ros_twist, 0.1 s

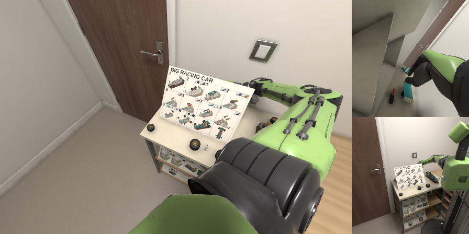R 405 -588 109, 45 22 -86, 78 38 50, 0, tips 15 37 124, 16 57 125, 6 44 74, -10 40 66. Base. Head -38 52. Camera 109 -46 633, 49 -38 -79, -61 -79 0

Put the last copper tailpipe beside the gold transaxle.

twist: {linear: {x: -0.002, y: 0.002, z: -0.116}, angular: {x: 0.00, y: 0.00, z: 0.00}}
gripper: {position: 0.000}
thumb: {thumb_x: 0.000, thumb_y: 0.000, thumb_z: 0.000}
index: {index_x: 0.000, index_y: 0.000, index_z: 0.000}
middle: {middle_x: 0.000, middle_y: 0.000, middle_z: 0.000}
ring: {ring_x: 0.000, ring_y: 0.000, ring_z: 0.000}
cmd_vel: {linear: {x: 0.000, y: 0.000}, angular: {z: 0.00}}
head: {pan: 0.00, tilt: 0.00}
